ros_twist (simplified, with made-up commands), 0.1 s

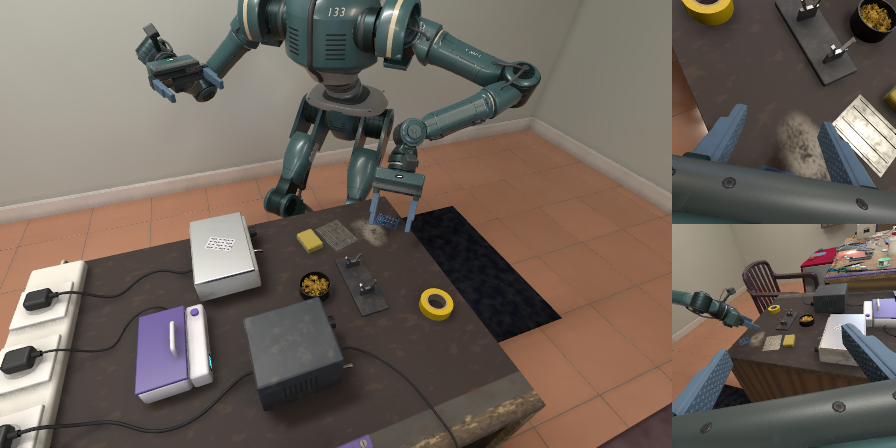R 451 -145 265, 34 92 -17, 94 -35 0, 110. L 457 357 50, 65 9 -75, 13 -99 -1, 72. Camera 1046 478 574, -68 -30 -67, -42 91 2

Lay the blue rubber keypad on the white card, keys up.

right_twist: {linear: {x: 0.000, y: 0.000, z: 0.000}, angular: {x: 0.00, y: 0.00, z: 0.00}}
right_gripper: {position: 0.110}
left_twist: {linear: {x: -0.026, y: -0.025, z: 0.076}, angular: {x: 0.04, y: -0.05, z: 0.62}}
left_gripper: {position: 0.072}
